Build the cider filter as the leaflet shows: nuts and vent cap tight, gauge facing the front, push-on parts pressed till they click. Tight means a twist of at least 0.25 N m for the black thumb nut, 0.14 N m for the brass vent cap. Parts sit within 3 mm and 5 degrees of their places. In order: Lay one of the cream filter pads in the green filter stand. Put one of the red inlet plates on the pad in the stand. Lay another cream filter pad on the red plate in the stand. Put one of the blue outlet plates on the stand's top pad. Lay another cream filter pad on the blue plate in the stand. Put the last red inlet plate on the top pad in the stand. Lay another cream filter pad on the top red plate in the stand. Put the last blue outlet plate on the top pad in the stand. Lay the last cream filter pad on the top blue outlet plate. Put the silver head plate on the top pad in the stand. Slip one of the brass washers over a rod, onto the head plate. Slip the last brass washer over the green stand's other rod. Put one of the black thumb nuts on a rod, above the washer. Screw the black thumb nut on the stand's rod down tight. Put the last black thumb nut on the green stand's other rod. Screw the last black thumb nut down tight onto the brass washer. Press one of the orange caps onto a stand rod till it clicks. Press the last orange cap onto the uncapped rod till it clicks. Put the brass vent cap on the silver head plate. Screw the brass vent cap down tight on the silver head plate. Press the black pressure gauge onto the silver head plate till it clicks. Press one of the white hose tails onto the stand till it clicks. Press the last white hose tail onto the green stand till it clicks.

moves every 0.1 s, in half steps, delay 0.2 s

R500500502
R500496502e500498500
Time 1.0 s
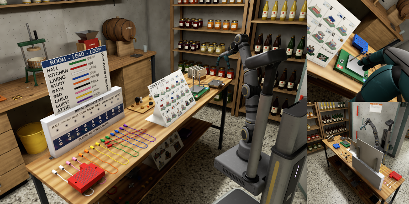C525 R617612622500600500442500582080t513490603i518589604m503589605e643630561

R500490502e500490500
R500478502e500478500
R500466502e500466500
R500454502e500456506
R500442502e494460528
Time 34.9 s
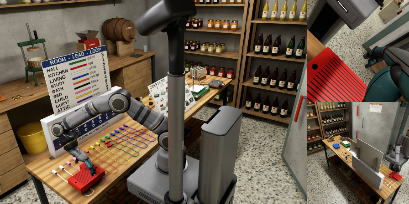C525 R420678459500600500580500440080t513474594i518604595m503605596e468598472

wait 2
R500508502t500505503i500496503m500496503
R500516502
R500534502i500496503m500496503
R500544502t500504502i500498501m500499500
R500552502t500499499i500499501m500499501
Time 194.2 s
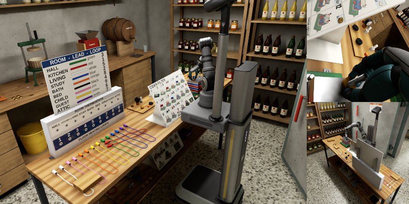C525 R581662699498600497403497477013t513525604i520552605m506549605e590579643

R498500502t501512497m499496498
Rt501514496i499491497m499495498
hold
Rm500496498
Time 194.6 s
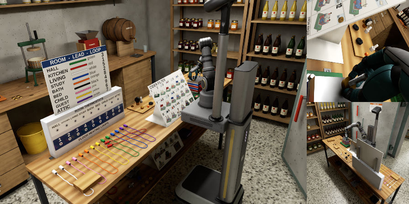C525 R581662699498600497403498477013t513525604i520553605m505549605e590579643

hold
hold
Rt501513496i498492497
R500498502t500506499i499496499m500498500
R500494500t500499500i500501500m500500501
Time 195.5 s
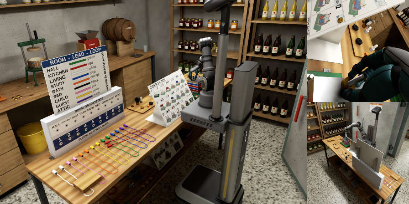C525 R581661699498600497403498477015t513524605i521554605m505550605e590579642

R448404499500532498500t500495500i499505500m500508500
R420398499500544498500t500497500
R388406497500554500500
R366420495500556500500m500502500
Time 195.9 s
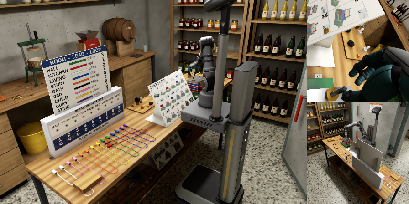C525 R576648699499600497401498488024t513520605i521558605m505556605e591575632

R350436492500552500500
R342448492500548500500
R338458490502546500500
R338466488502546502500
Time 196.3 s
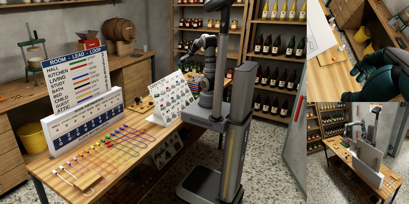C525 R554635698499600497402500519027t513519605i520560605m505559605e592572621

R336474484502546502500
R334482482502544502500
R332490480502544500500
R332498476502544500500
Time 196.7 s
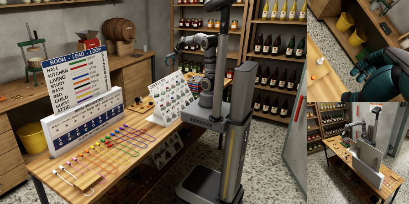C525 R527629695499600498411500545027t513519605i520560605m505559605e589572620

R334508472500546500500
R336518468502548500500
R340530464502550500500
R344542458502550500500
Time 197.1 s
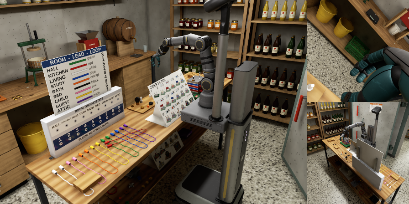C525 R499628691499600498425501566027t513519605i520560605m505559605e577575624

R353556452502548500500
R361570447502544500500
R377586439502534498500
R393602433502524498500
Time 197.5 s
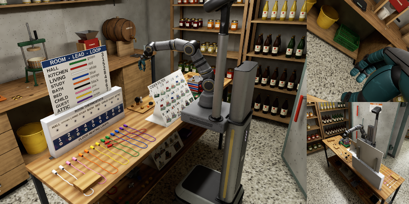C525 R473635683499600499447501585027t513519605i520560605m505559605e556586625

R417616427502512500500
R439626425
R467636424
R489640426
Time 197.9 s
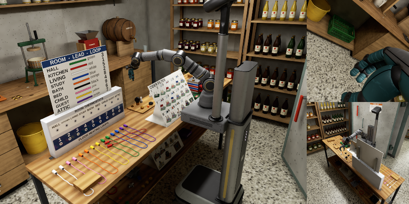C525 R457650673501600500459501591027t513519605i520560605m505559605e543598622

R509634432
R521624440
R522594456
R520566472
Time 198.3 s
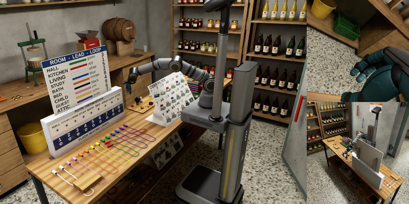C525 R453676658500600500459500591027t513519605i520560605m505559605e538604614

R512534488
hold
hold
hold
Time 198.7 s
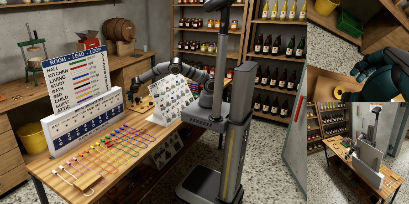C525 R456687654500600500459500591027t513519605i520560605m505559605e537605610

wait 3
R502498502
hold
hold
R502498500
hold
hold
R502508502
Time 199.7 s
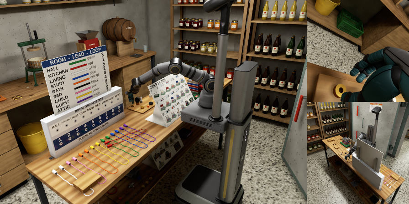C525 R457687653500600500459500591027t513519605i520560605m505559605e537605610

R502520504
R502536504
R502542504
R502538502
R502526502498500500500
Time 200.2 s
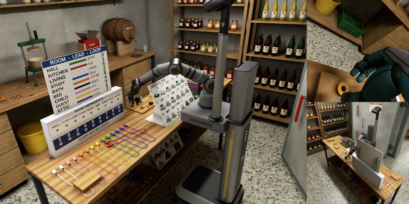C525 R457691654500600500459500591027t513519605i520560605m505559605e536608610

R502512502
hold
hold
Rt500506500i500495500m500496500
